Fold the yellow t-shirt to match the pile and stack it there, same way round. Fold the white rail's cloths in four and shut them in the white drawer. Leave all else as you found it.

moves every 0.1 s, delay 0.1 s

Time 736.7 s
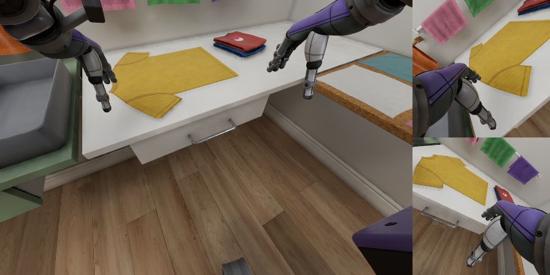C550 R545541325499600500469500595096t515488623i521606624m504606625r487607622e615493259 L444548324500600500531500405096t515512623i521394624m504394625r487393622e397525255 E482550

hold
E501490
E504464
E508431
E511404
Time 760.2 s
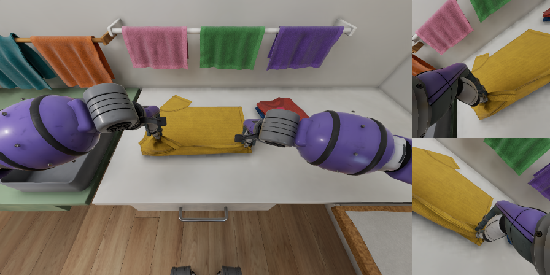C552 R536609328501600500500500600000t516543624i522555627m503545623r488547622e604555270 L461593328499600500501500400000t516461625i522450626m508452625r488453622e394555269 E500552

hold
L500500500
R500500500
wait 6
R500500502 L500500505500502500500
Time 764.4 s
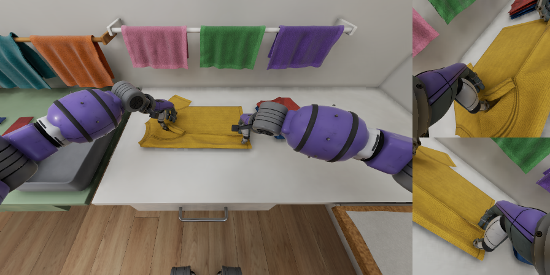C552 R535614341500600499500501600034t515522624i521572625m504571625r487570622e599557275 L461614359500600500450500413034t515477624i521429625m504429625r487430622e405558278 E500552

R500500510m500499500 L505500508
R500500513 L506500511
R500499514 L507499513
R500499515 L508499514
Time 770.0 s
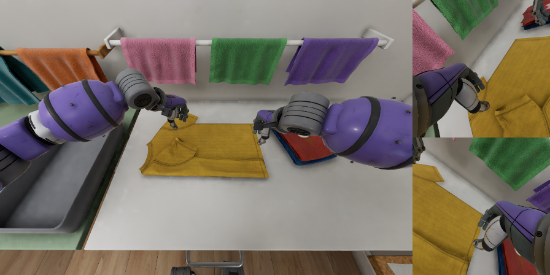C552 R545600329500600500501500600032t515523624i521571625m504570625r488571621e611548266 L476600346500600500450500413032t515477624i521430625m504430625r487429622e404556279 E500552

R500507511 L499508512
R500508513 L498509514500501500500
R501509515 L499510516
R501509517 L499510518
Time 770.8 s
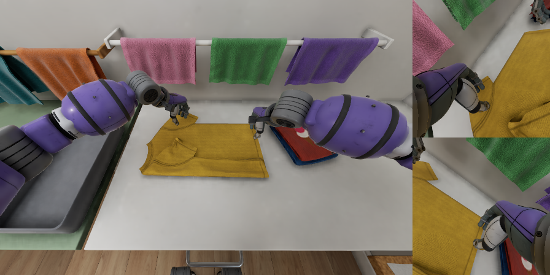C552 R545607342500600499501501600032t515523624i521571625m504570625r488571621e605552271 L474608360500600500449500414032t515477624i521430625m504430625r487429622e413558284 E500552

R500509520 L499509522
R500509520 L499508522
R500508519e491501509 L498507521
R500508518e491500509 L498506521
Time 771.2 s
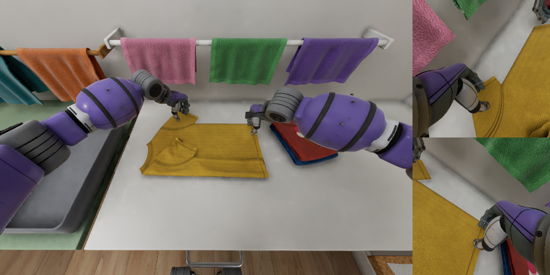C552 R545611350500600499501501600032t515523624i521571625m504570625r488571621e601553275 L474611369500600499449500414032t515477624i521430625m504430625r487429622e420558288 E500552

R501506516 L499505519
R500506515 L500505517
R500505513 L499504515
R499504510 L499503513
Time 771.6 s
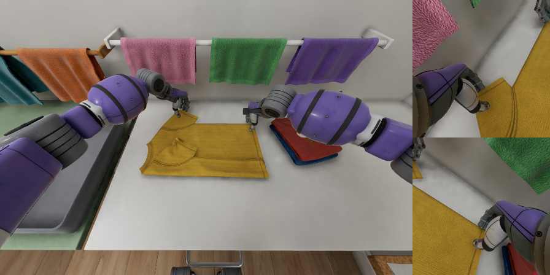C552 R545613357500600499500501600032t515523624i521571625m504570625r488571621e597554278 L474614377500600500449500414032t515477624i521430625m504430625r487429622e427557292 E500552

R500502506
L500501502
hold
hold
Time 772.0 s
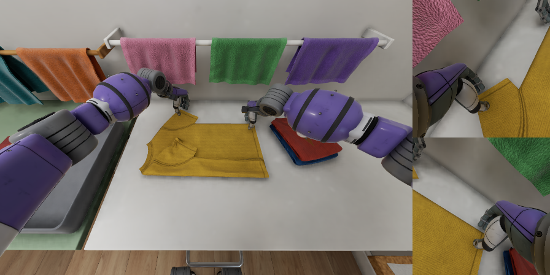C552 R545614359500600500501500600032t515523624i521571625m504570625r488571621e596554279 L473614380500600500449500414032t515477624i521430625m504430625r487429622e430557293 E500552

hold
R500503500 L500502500
R500506500 L500505500
R500507500 L500507500
R500506500 L500506500
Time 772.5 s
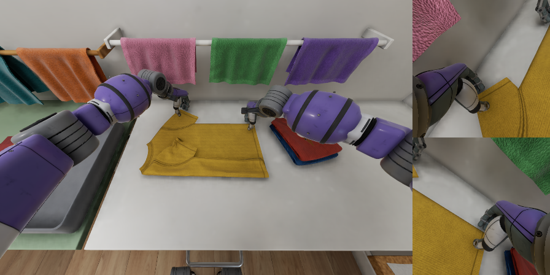C552 R545616359500600500500500600032t515523624i521571625m504570625r488571621e596555279 L473616380500600500449500414032t515477624i521430625m504430625r487429622e430558292 E500552

R500505500 L500505500
R500504500 L500504500
R501503500 L500503500
R501504500 L500503500
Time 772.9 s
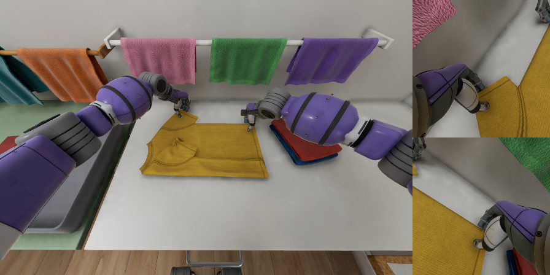C552 R545617360500600500501500600032t515523624i521571625m504570625r488571621e595556279 L474617380500600500449500414032t515477624i521430625m504430625r487429622e431558293 E500552

Rt500500501 L500504500
R500503500
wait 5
Rt500502500i500501501 Lt501499500r500501500
R501503499t500506500i500497501m500495500r500496500 L499503499t500495500i500505500m500504500r500505500
R501503498i500496500 L499503498
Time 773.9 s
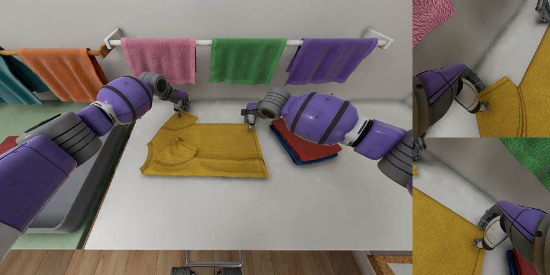C552 R545617359500600500500500600030t515524625i521571626m504569625r488570621e595556279 L473617380500600500449500414030t515476624i521431625m504431625r487431622e431558293 E500552

R501503497t500506500i500494500m500495500r500496500 L498503498t500495500i500505500m500504500r500505500
R500503497t500506500i500494500m500495500r500496500 L498504498t500495500i500505500m500504501r500505500
R501503497t500506500i500495500m500495500r500496500 L498504497t500495500i500505500m500504501r500505500
R501503497t500506500i500494500m500495500r500496500 L498504497t500495500i500505500m500505500r500505500
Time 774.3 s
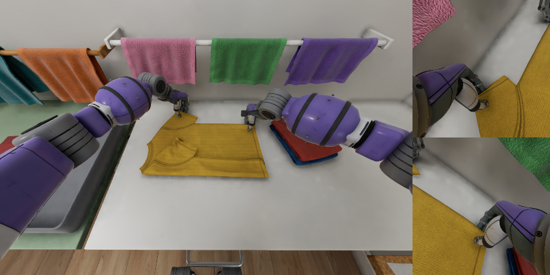C552 R545617358500600500501500600017t515531625i521564626m504562625r488564621e596556279 L473617379500600500449500414019t515471624i521438625m504436626r487438622e429559292 E500552

R501504497t500506500i500494500m500495500r500496500 L498504497t500495500i500505500m500506500r500506500
R500504497t500506500i500494500m500495500r500496500 L498504497t500495500i500505500m500506500r500506500
R500504497t500507500i500494500m500495500r500496500 L497504497t500495500i500505500m500505500r500506500
R500504497t500507499i500493499m500494499r500496500 L498504497t500495500i500505500m500506500r500506500
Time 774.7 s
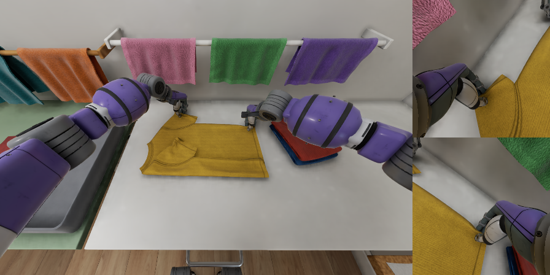C552 R545617357500600500500500600005t515537625i521557626m504557626r488559621e597556278 L472617378500600500449500414007t515465624i521444626m504443626r487445622e428559291 E500552

R501504497t500509499i500493499m500494499r500496500 L498504498t500495500i500506500m500506500r500506500
Rt500508499i500493499m500494499r500495500 Lt500495500i500506499m500506499r500506500
Rt500503499m500494500r500495500 Lt500494500i500508498m500507499
Ri499497499m500493499r500495500 Lt500497499i499504499m500503499
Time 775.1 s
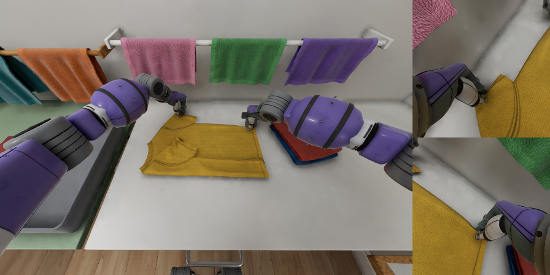C552 R545617356500600500501500600000t515539626i522553627m504553627r488554622e597556277 L472617377500600500449500414000t515462625i522447626m504448627r487452622e427559291 E500552

Rt501515495i499491497m500495497r500493500 Lt502481492i498513495m500507496
R500504499t503530488i498483493m501492495 L499504500t504467484i497522490m501512493
Rt505543478i497476488m501489492 Lt505459477i497526487m501514492
Rt505544476i496475487m501487492 L500503500
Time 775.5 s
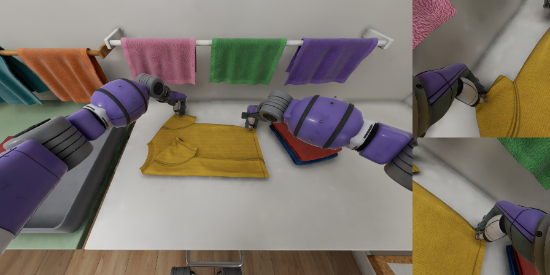C552 R545617356500600500501500600000t516540625i524553626m503553626r488547622e597556277 L472617377500600500449500414000t515461625i522448626m505449626r487452622e427559291 E500552

hold
R501503500t505541477 Lt506460478
hold
Ri497473487
hold
R501502500 L499501498
R501500500 L499498495500499500500
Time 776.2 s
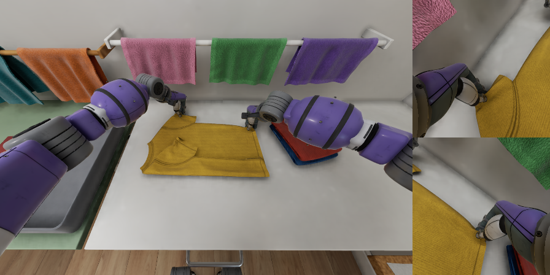C552 R545617356500600500500500600000t514542625i521554627m502550625r488547622e597556277 L472617376500600500449500414000t515460625i522448626m505449626r487453622e426559290 E500552

R501498499 L499494494500497500500
R501496499 L500490492500497500500
R501495498 L500489491499497500500
R500495498500499500500 L500489491499496500500
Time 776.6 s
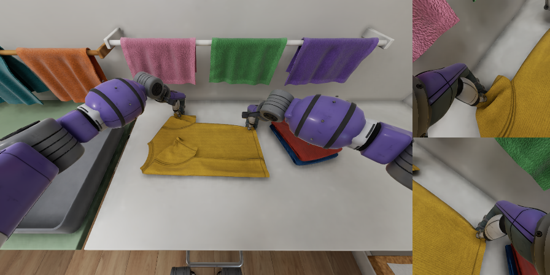C552 R545615355500600500501500600000t514543625i521554627m502550625r488547622e598555277 L471614373500600500452500412000t515460624i522448626m505449626r487453622e422559288 E500552

R500495498 L500488491500495500500
R500494498 L500488489500494500500
R500494497 L500487488500492500500
R500494496 L500486488500491500500
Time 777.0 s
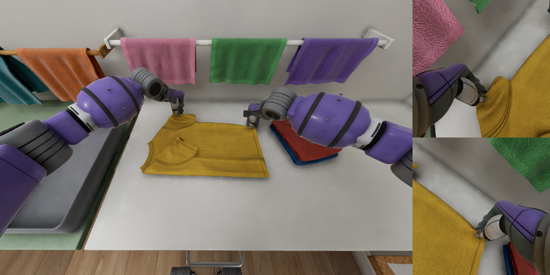C552 R545613354500600500500500600000t514543625i521554627m502550625r488547622e599554276 L471608369500600500461500408000t515460624i522448626m505449626r487453622e417558286 E500552

R500493495 L500486487500491500500
R500493494 L500487486500491500500
R500494493 L500486485500490500500
R500495493 L500486484499490500500
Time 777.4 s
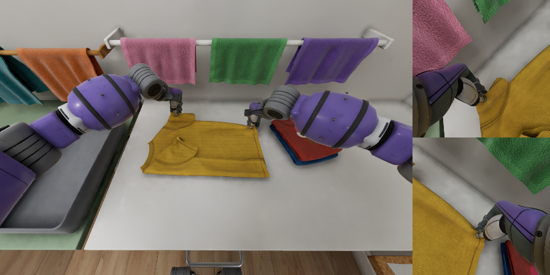C552 R545610352500600500500500600000t514543625i521554627m502550625r488547622e601553275 L471602363500600500474500403000t515460624i522449626m505449626r487453622e413558284 E500552

R500496493 L500487482499490500500
R500496492 L500487482500490500500e493496497
R500496491 L500488481500490500500e494496498
R500497491 L500489481500489500500
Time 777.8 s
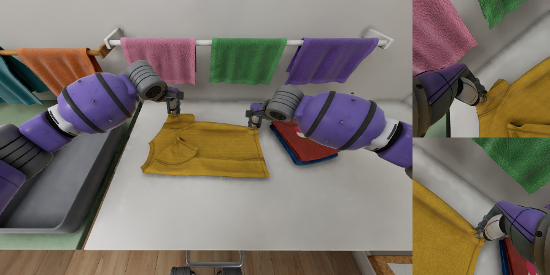C552 R545608348500600500500500600000t514543625i521554627m502550625r488547622e603553273 L471597355500600500489500401000t515460624i522449626m505449626r487453622e410557283 E500552

R500498491 L500494480499489500500
R500499491 L500497479499489500500
R500501491 L500502479500490501500
R500502490 L500504478500489501500
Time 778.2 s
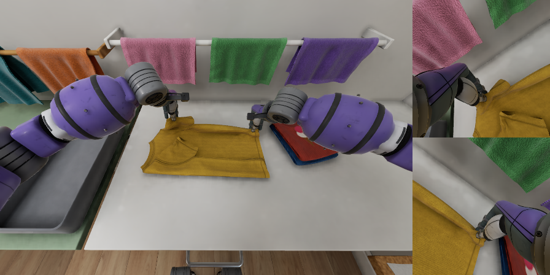C552 R545608344500600500500500600000t514543625i521554627m502550625r488547622e604553272 L471595345500600500507500400000t515460624i522449626m505449626r487453622e409558281 E500552

R500503490 L500507478499489500500
R500503491 L500508479499490500500
R500503492 L500509481500491500500
R500504492 L501509482500491500500e502506497
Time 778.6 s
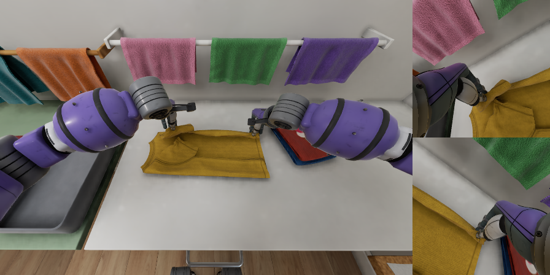C552 R545609340500600500500500600000t514543625i521554627m502550625r488547622e606553270 L471599336500600500522500402000t515460624i522448626m505449626r487453622e409562279 E500552

R500505493500500499500 L501511483500491500500e502506498
R500505493 L500512484500491500500
R500505494 L500513485499492500500
R500504495 L500512486499493501500
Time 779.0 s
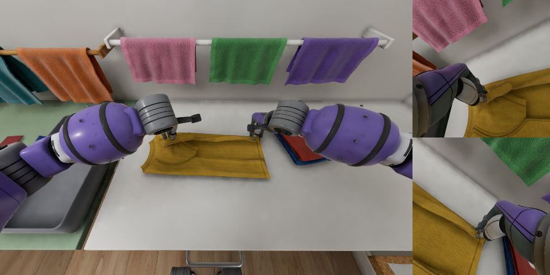C552 R545611338501600500500500600000t514543625i521554627m502550625r488547622e607554268 L471603330500600500533500405000t515460624i522449626m505449626r487453622e410565278 E500552

R500505495e502498498 L501513488500494501500
R500505496 L500513490500495500500
R500504497 L500512492500496500500
R500505497 L500512492500497500500
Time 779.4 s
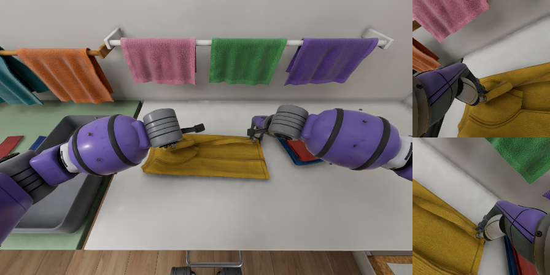C552 R545613336501600500500500600000t514543625i521554627m502550625r488547622e607554268 L471609326500600500540500408000t514459624i522448626m505449626r487453622e411569276 E500552

R500505497 L500511493500497500500
R500505498 L500510495500497500500
R500503499 L500507497
hold
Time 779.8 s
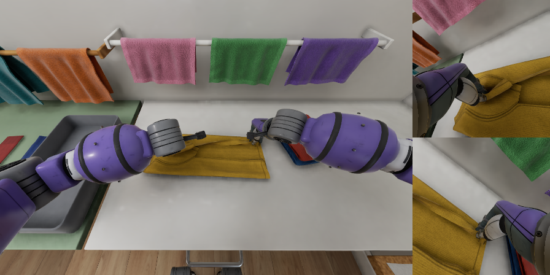C552 R545615335501600500500500600000t514543625i521554627m502550625r488547622e607555267 L471613323500600500543500410000t514459624i522448626m505449626r487453622e411571274 E500552

hold
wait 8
R500500498 L501500498
R500500496t505531484i498480490m503494496r499504501 L501500496t505470485i497519491m500508495r500496500
R500500495t502507495i499499498m502506499r499515502 L502500495t502493496i499499499m499495498r500489500
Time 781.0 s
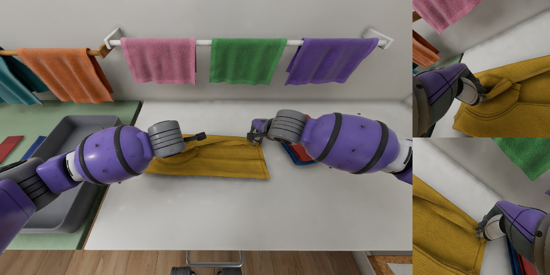C552 R545615334501600500500500600000t514543625i521554627m502551625r487547622e607555267 L471613323500600500543500410000t514459624i522448626m505448626r487452622e411571274 E500552

R500500495t501485500i500513499m502517501r499524502 L502500496500499500500t501514500i499485499m499489498r499480500
R500499495t500479500i499516500m501517501r500515499 L502500496t501519501i499482500m500484500r500484500
R500499495t500477501i500515499m501515501r501508498 L502500496t501521501i499482498m500485500
R500499496t500489500i500506499m500506500r501504498 L502500496t500509501i500492500m500491501r501494500
